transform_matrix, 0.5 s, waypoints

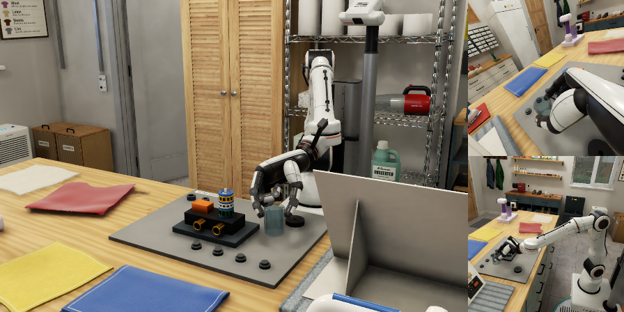R 719 124 106, 71 29 -64, 38 -92 0, 26, tips 22 33 176, 22 100 178, 9 62 94, -14 58 84, -30 58 76. Base. Camera 1719 571 578, -84 -47 -29, -48 88 -2
matrix: 0.594 0.381 0.708 0.719 0.245 -0.924 0.292 0.124 0.766 0.000 -0.643 0.106; gripper: 0.026; thumb: 0.022 0.033 0.176; index: 0.022 0.100 0.178; middle: 0.009 0.062 0.094; ring: -0.014 0.058 0.084; little: -0.030 0.058 0.076
base: 0.000 0.000 0.000

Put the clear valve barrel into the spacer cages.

matrix: 0.594 0.381 0.708 0.715 0.245 -0.924 0.292 0.048 0.766 0.000 -0.643 0.190; gripper: 0.012; thumb: 0.022 0.042 0.175; index: 0.023 0.090 0.176; middle: 0.009 0.063 0.089; ring: -0.015 0.061 0.079; little: -0.030 0.059 0.073
